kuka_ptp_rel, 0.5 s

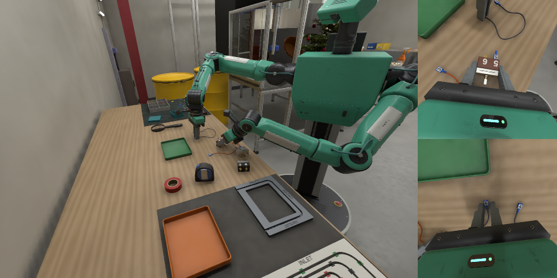R joints 16 99 -32 115 88 -69 54, 421 -546 13, 6 -2 -100, -53 -85 -1, 14. L joints 55 -17 -71 77 -116 65 -21, 423 -384 23, -14 -69 -71, -98 20 0, 45. Torso joints 545. Camera 1108 10 479, -72 -50 -48, -55 83 -4

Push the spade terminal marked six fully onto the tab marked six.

R: PTP_REL {A1 1.26, A2 1.58, A3 1.16, A4 1.41, A5 1.97, A6 -1.44, A7 -6.34}
R: GRIP(0.0)
L: PTP_REL {A1 0.00, A2 0.03, A3 0.00, A4 0.09, A5 -0.02, A6 0.01, A7 0.05}
L: GRIP(30.6)
